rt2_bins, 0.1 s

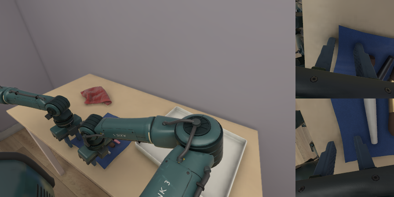R 314 54 31, 1 18 -98, 100 -3 0, 32. L 321 221 15, -1 -1 -100, 100 -3 -1, 32. Base. Camera 148 -271 548, 70 42 -58, 52 -85 1

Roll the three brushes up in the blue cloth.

0 128 128 128 128 128 128 182 128 128 127 128 128 128 180 128 128 128
